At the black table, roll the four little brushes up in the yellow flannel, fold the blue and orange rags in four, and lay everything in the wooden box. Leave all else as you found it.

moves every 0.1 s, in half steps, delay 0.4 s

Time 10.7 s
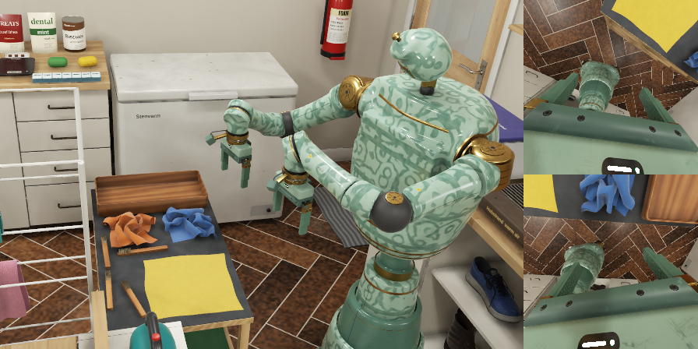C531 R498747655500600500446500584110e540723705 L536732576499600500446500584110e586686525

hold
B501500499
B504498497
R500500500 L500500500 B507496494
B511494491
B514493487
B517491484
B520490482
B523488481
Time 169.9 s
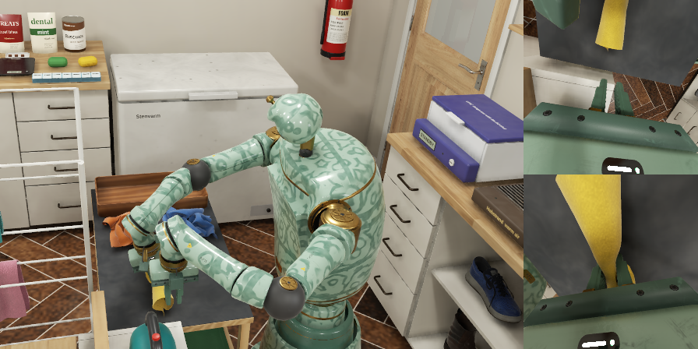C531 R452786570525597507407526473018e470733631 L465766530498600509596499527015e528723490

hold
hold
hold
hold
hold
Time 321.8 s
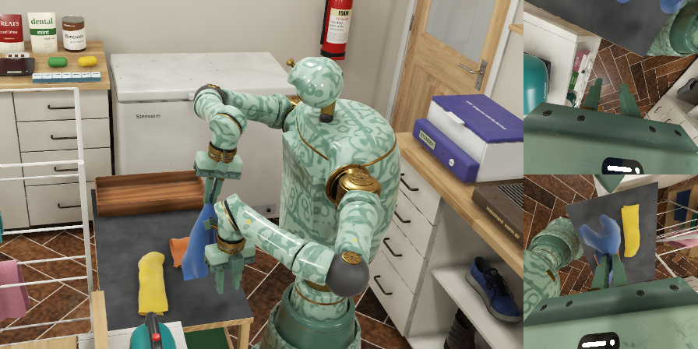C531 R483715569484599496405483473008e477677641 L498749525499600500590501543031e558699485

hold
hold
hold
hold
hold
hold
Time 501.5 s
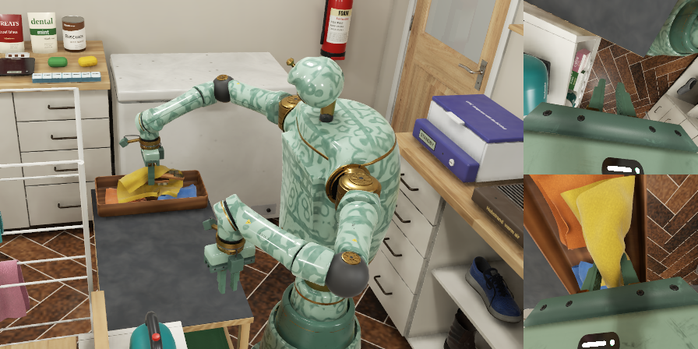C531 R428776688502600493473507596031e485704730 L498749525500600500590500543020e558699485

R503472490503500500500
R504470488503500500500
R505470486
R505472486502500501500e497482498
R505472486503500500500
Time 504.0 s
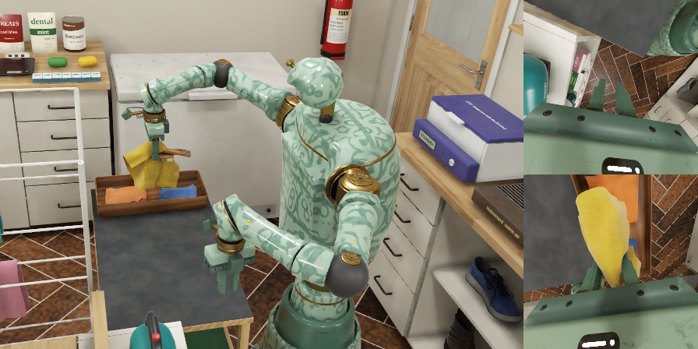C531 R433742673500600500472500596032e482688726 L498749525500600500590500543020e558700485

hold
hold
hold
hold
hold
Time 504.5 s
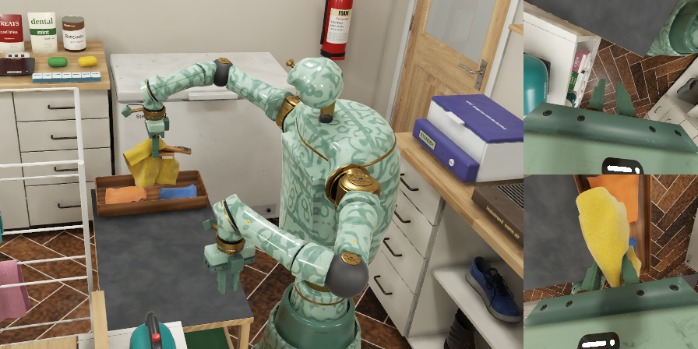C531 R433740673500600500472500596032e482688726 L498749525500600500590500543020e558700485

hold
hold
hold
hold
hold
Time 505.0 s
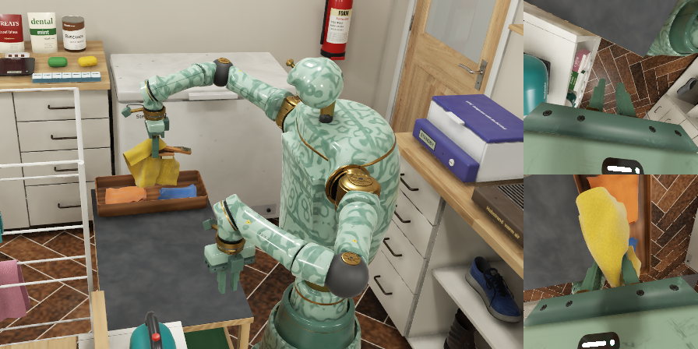C531 R433740673500600500472500596032e482688726 L498749525500600500590500543020e558700485

hold
hold
hold
hold
hold
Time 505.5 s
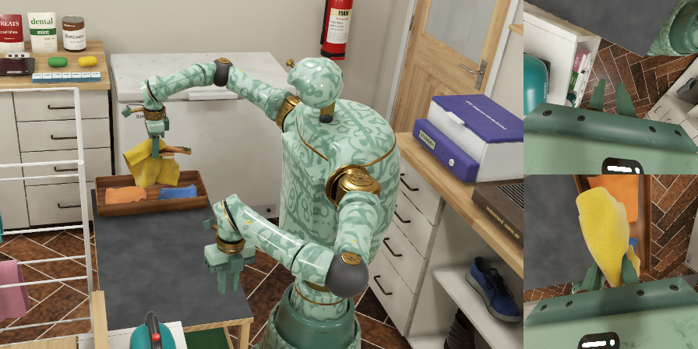C531 R433740673500600500472500596032e482688726 L498749525500600500590500543020e558700485

hold
hold
hold
hold
hold
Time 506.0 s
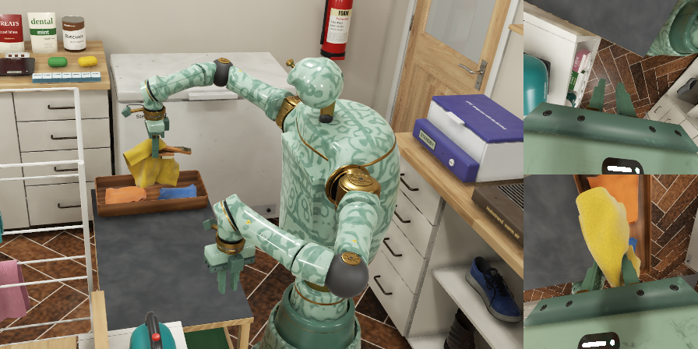C531 R433740673500600500472500596031e482688726 L498749525500600500590500543020e558700485

hold
hold
R503498500500500500497
hold
R502500501500500500497
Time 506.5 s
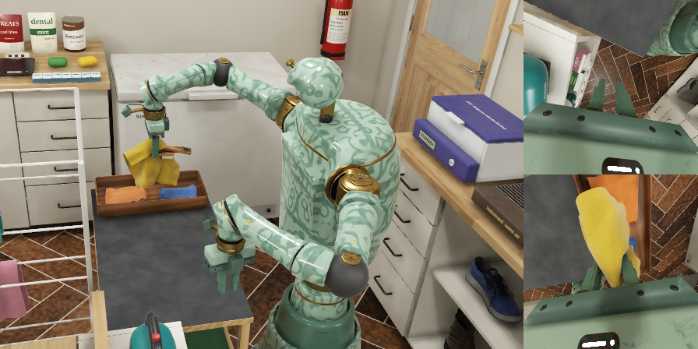C531 R433740673500600500472500596031e482688726 L498749525500600500590500543020e558700485

hold
R500500500500500500497
hold
R500498500500500500497
hold
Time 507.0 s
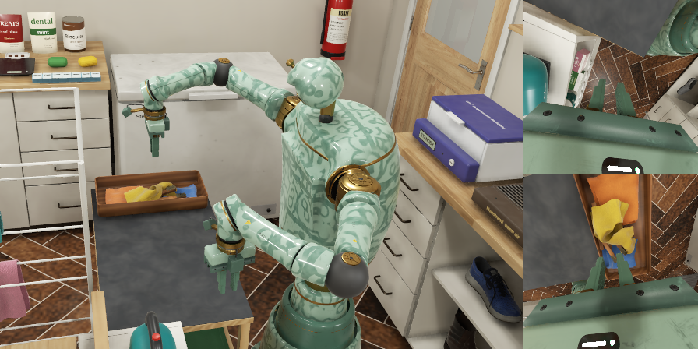C531 R434740673500600500472500596022e482687726 L498749525500600500590500543020e558700485

R502500501500500500497
hold
R502500501500500500497
R500498500
R501498498500500500497
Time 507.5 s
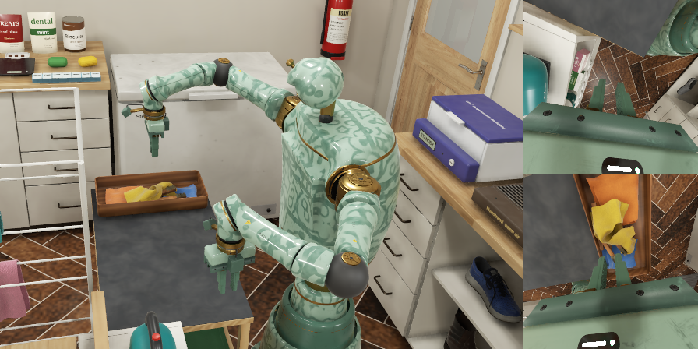C531 R433740673500600500472500596013e482688726 L498749525500600500590500543020e558700485

hold
R500504503500500500535
R499512512
R496520519
R494526525
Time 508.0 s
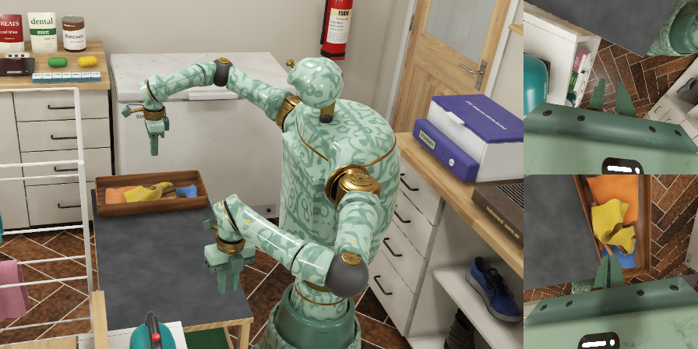C531 R434740673500600500472500596003e482687726 L498749525500600500590500543020e558700485

R493530527
R494532530
R494534530
R494536530
R493536527
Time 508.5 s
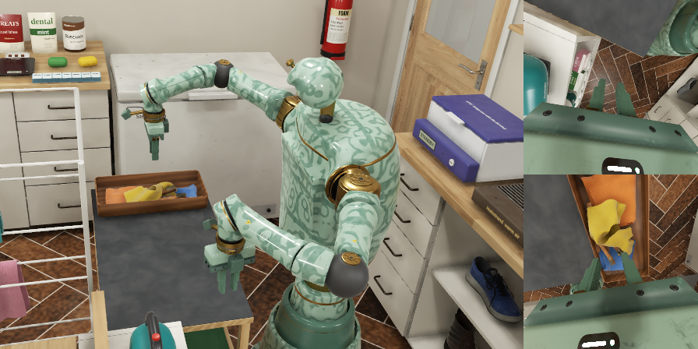C531 R433744676500600500473500596038e483690727 L498749525500600500590500543020e558700485

R494536523
R496536519
R498536516
R498536513
R497540510
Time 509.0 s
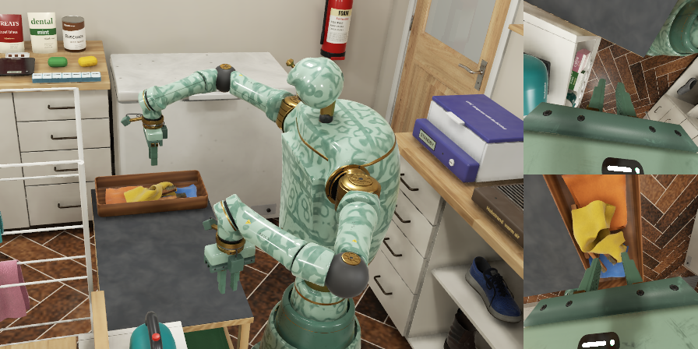C531 R431754684500600500473500596038e485695731 L498749525500600500590500543020e558700485

R499540509
R499536509
R499532509
R498526506
R499518504
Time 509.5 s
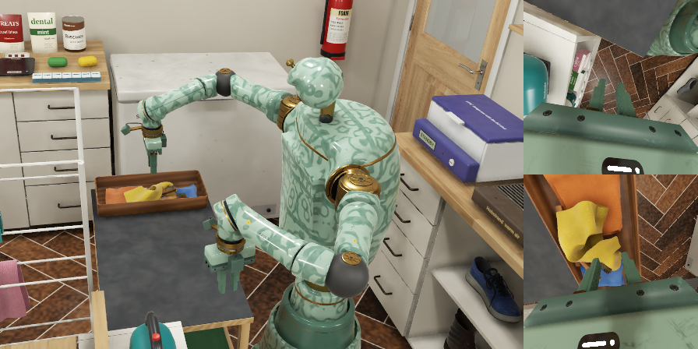C531 R429765688500600500473500596038e486699731 L498749525500600500590500543020e558700485

hold
hold
hold
R502506501497500500500
R502514501
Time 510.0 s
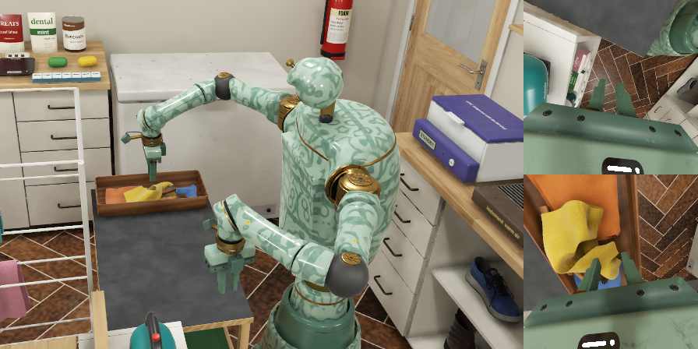C531 R429773690500600500473500596038e486702731 L498749525500600500590500543020e558700485

R503518502496500499500
R503522502e500502500
R503524502496500499500
R503522502496500499500
R503522502497500498500
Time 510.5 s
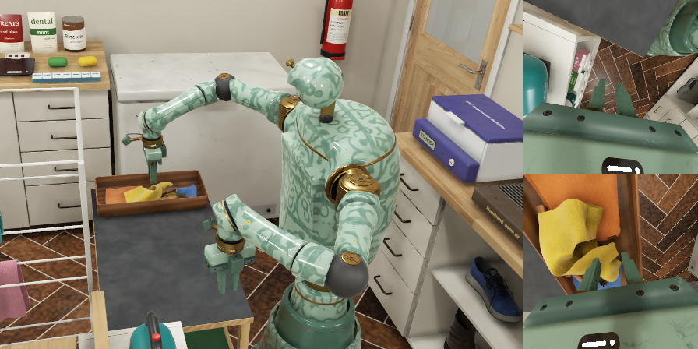C531 R429775690500600498473502596038e486703732 L498749525500600500590500543020e558700485

R502520501
R502518501
R502514501
R502512501499500502500
R500514500
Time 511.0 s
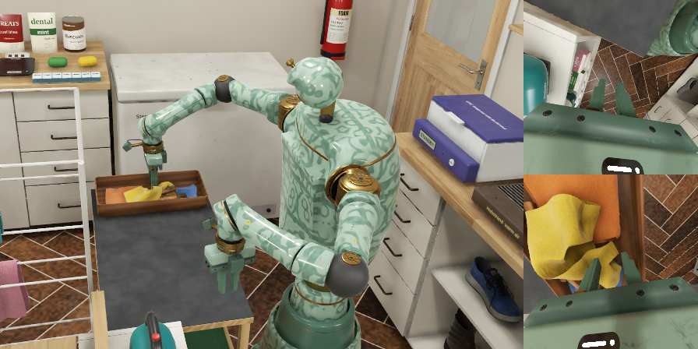C531 R430781691502600495473505596038e486704732 L498749525500600500590500543020e558700485

R500512500
R500510500
R502508501
R503506500
hold
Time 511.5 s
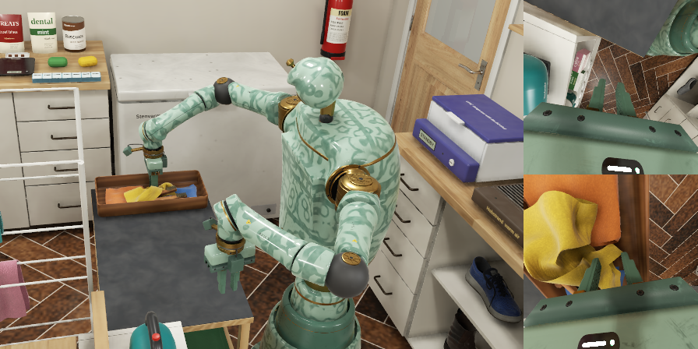C531 R430785691501600495473506596038e486706731 L498749525500600500590500543020e558700485

R500502500
hold
hold
R502502501
R502502501500500500497
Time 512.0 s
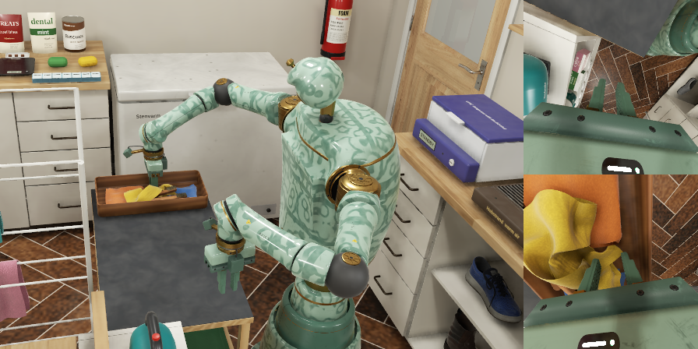C531 R430787691501600494473506596038e486707731 L498749525500600500590500543020e558700485

hold
R503502500501500498497
hold
R501502498502500501497
hold
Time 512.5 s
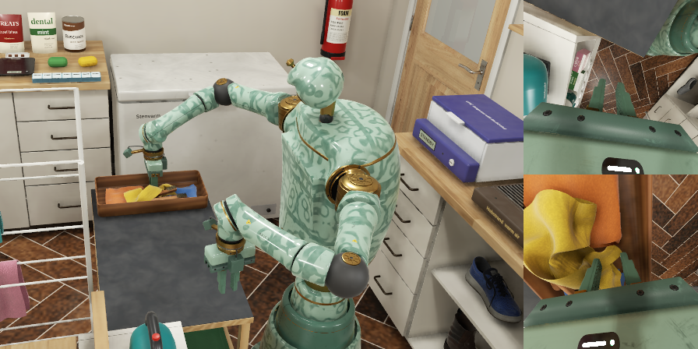C531 R430787691501600494473506596035e486707731 L498749525500600500590500543020e558700485

R503502500502500501497
hold
R500502500503498500497
hold
R502502501503500500497
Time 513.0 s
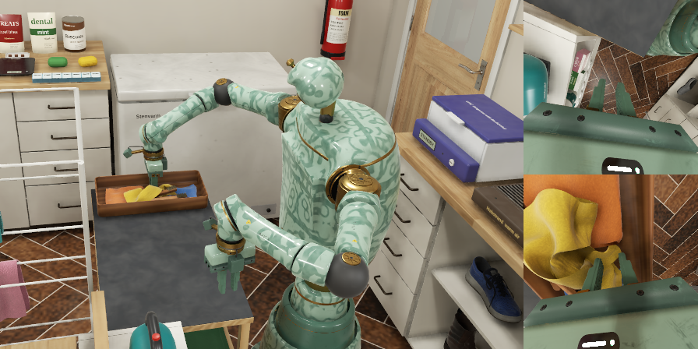C531 R430787690501600495473505596026e485707731 L498749525500600500590500543020e558700485

hold
R500502500503500502497
hold
R502502501503500500497
R502502501503500500500
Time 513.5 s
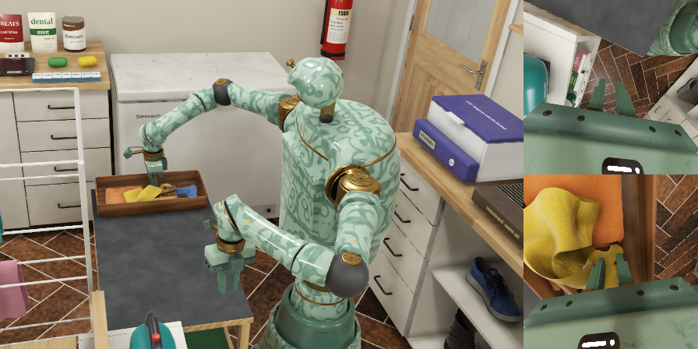C531 R430787690501600496473504596020e485707730 L498749525500600500590500543020e558700485

R500502500502500501497
R502502501502500501500
R500502503502500501497
hold
R500502500503500500497
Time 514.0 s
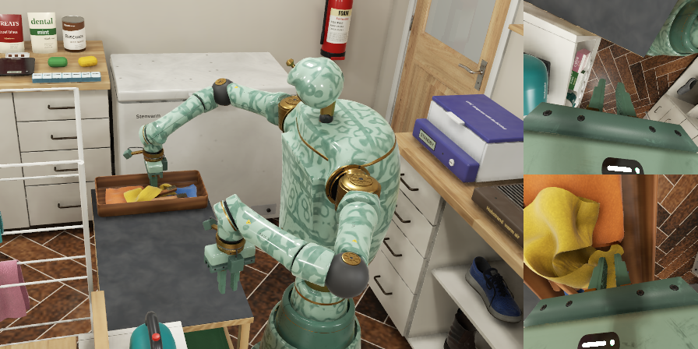C531 R430787690500600498473502596012e485707730 L498749525500600500590500543020e558700485

hold
hold
hold
R502496501
R502488501
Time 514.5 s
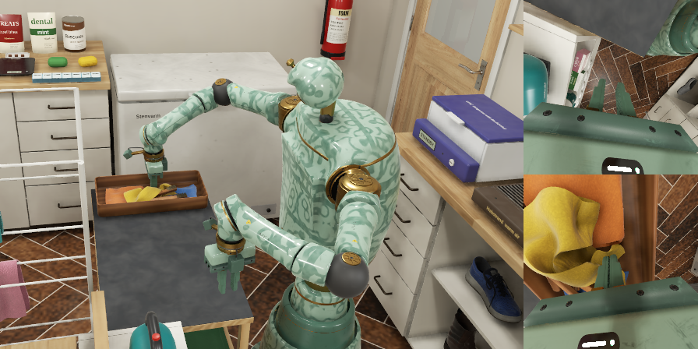C531 R430787690500600499473501596001e485707730 L498749525500600500590500543020e558700485

R500482500
R500478500
R501474498
R501472498
R501474498
R501476498
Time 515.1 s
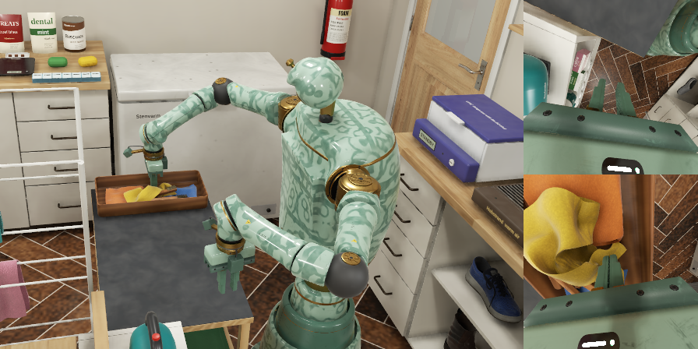C531 R430784690500600500473500596001e485706730 L498749525500600500590500543020e558700485

R500476500
R500478500
R501482498
R501486498
hold
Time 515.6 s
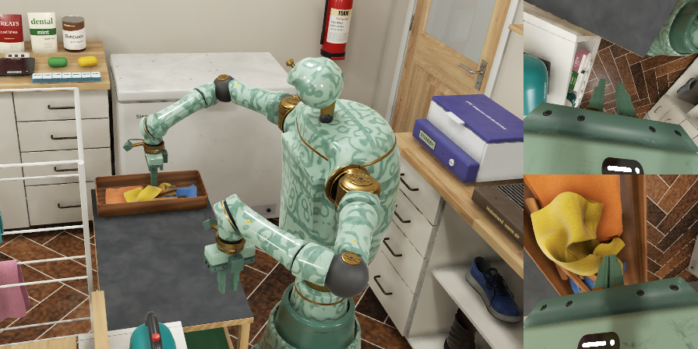C531 R430778690500600500473500596001e486704731 L498749525500600500590500543020e558700485

hold
hold
R501492496497500500540
R501484491496500499540
R501478488496500499534
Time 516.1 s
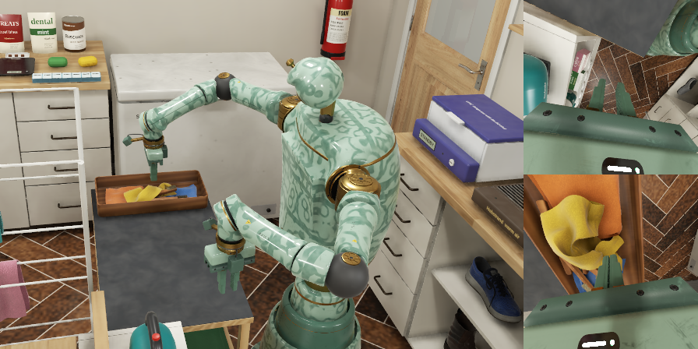C531 R430774689500600500473501596001e486702732 L498749525500600500590500543020e558700485

R500478486494500498500
R500482483494500498500
R500486483492500497500
R502494484492500497500
R503500482491500499500
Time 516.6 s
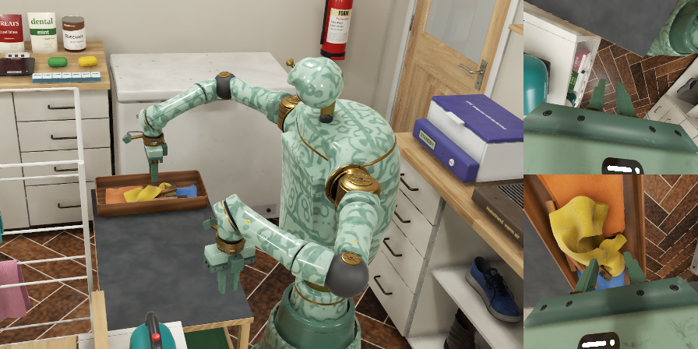C531 R430771687501600497473503596046e486702732 L498749525500600500590500543020e558700485

R503504482491500499500
R503504482492500497500
R505506486494500498500
R503506490494500498500
R501508496494500498500
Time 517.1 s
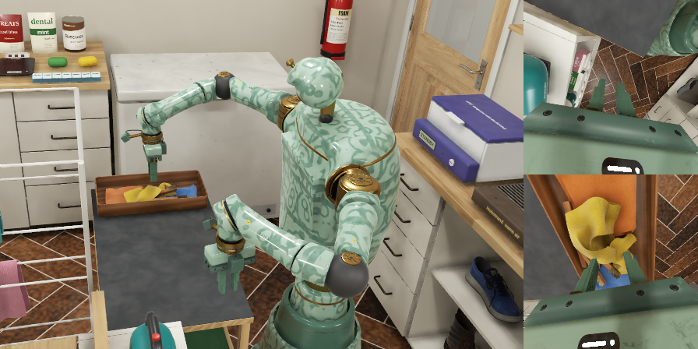C531 R430769683503599489473511596046e485701731 L498749525500600500590500543020e558700485

R501512498496500499500
R503516500496500499500
R503518500496500499500
R500518500
R500518500497500500500e496500495
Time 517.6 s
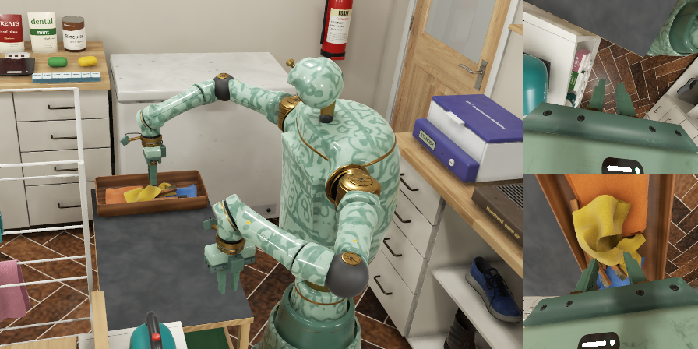C531 R431771680505599484473517595046e485702731 L498749525500600500590500543020e558700485

R502518501e500500500
R502516501497500500500
R501516498498500499500
R498510499498500499500
hold
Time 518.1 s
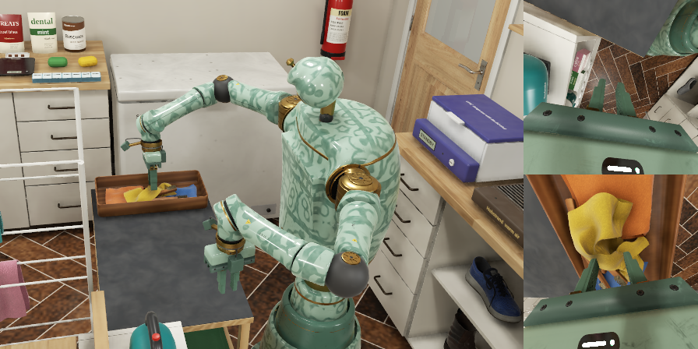C531 R431776680505598481473520594046e485704730 L498749525500600500590500543020e558699485

hold
hold
hold
hold
hold
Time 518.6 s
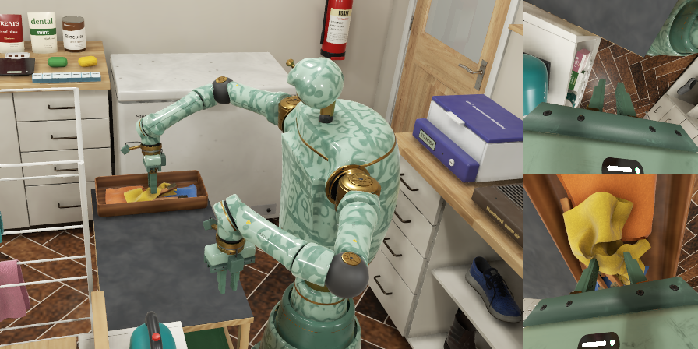C531 R431779680506598480473521594046e485705730 L498749525500600500590500543020e558700485

hold
R503502500492500497497
R503504500483500496500
R502506501479500495497
R503504500477500494500
R503504500482500494497
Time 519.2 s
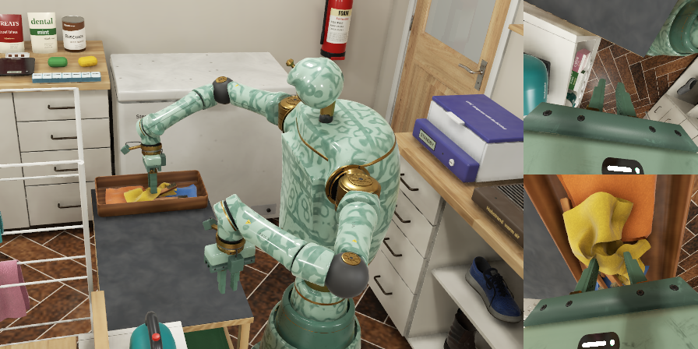C531 R431779680506598480473521594046e485705730 L498749525500600500590500543020e558700485

R502504501488500496500
R501502498492500497497
hold
R502500497500500500497
hold
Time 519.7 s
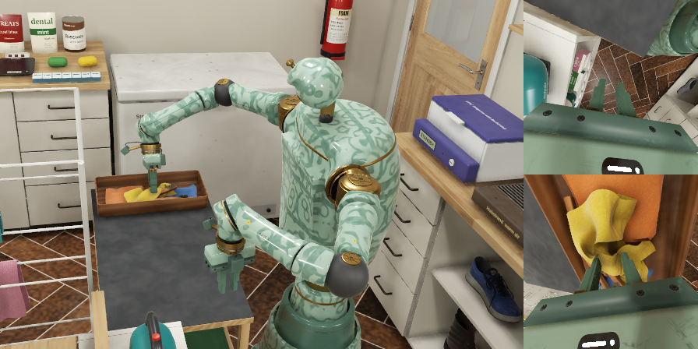C531 R431780680510592463475538589037e486708732 L498749525500600500590500543020e558700485

R501500498500500500497
R501500498
R502500497500500500497
R502500497
R502500497502500501497
